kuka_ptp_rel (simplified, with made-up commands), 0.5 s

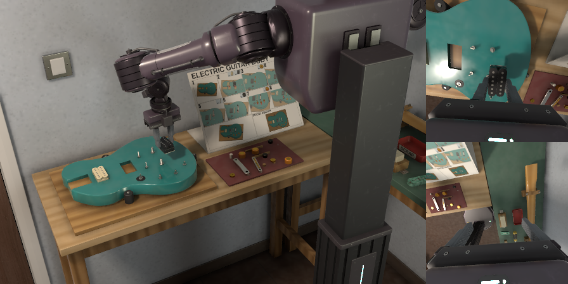R joints -12 120 15 124 -73 25 135, 378 -346 408, 0 0 -100, 0 -100 0, 110. L joints 55 60 -76 85 -72 -15 121, 460 354 138, 0 0 -100, 18 -98 0, 37. Torso joints 924. Base. Camera -990 733 1045, 80 -30 -52, -37 -93 -3

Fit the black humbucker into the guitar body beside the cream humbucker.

R: PTP_REL {A1 -0.29, A2 -0.05, A3 -0.08, A4 -0.01, A5 0.23, A6 -0.27, A7 0.04}
L: PTP_REL {A1 0.04, A2 2.48, A3 -0.48, A4 -16.30, A5 4.08, A6 7.62, A7 -20.62}
L: GRIP(0.0)
SET_torso({t1 1.9})
